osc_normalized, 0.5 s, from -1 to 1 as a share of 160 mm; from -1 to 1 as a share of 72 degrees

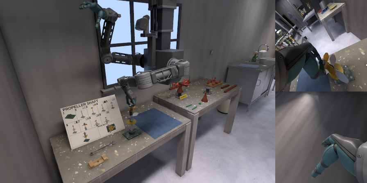R 566 4 935, 70 42 -58, 56 18 81, 96, tips 15 -12 123, 21 106 124, 4 106 125, -13 107 122. L 310 -23 277, -1 -1 -100, 17 -99 1, 9, tips 18 -30 107, 18 -62 108, 6 -45 63, -11 -43 56. Base. Camera 920 897 851, -55 -75 -37, -80 60 -3

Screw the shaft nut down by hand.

[0.000, 0.000, 0.000, 0.000, 0.000, 0.000, -1.00, 0.000, 0.000, 0.000, 0.000, 0.000, 0.000, 0.000, 0.000, 0.000, 0.000, 0.000, 0.000, 0.008, -0.017, 0.001, -0.001, 0.006, 0.777, 0.71, 0.000, 0.002, -0.008, 0.000, -0.016, 0.000, 0.000, 0.002, 0.061, 0.003, 0.012, 0.058, 0.000, 0.000, 0.000]
